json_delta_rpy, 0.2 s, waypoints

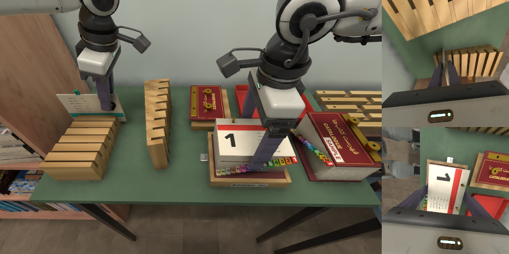R 389 -135 88, 0 0 -100, 100 -2 0, 114. L 512 226 89, 0 26 -97, -100 -1 -1, 17. Base. Head 0 50. Camera 147 0 420, 64 0 -77, 0 -100 0

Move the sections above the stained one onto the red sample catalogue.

{"right": {"position": {"x": 0.1, "y": 0.0, "z": -0.2}, "grip": 0.86}, "left": {"position": {"x": 0.1, "y": 0.3, "z": 0.5}, "rotation": {"roll": -0.1, "pitch": 0.0, "yaw": 0.1}, "grip": 0.12}, "base": {"forward": -0.1, "left": 0.0, "turn_left": 0.0}}
